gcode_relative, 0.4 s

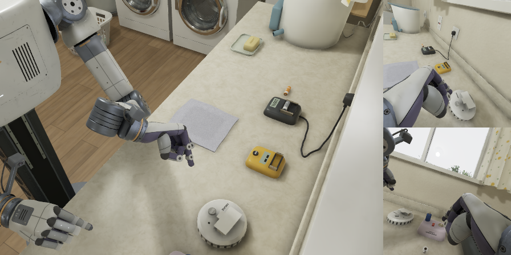R 505 -151 174, 63 44 -64, 72 -1 69, 0, tips 21 44 80, 17 48 125, 6 44 75, -10 40 66, -23 38 60. L 585 106 180, 73 -11 -68, -13 -99 2, 0, tips 21 -44 80, 17 -47 124, 6 -43 75, -10 -40 66, -22 -39 60. Base. Camera 859 -277 803, -39 56 -73, 82 58 0

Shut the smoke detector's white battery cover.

M2
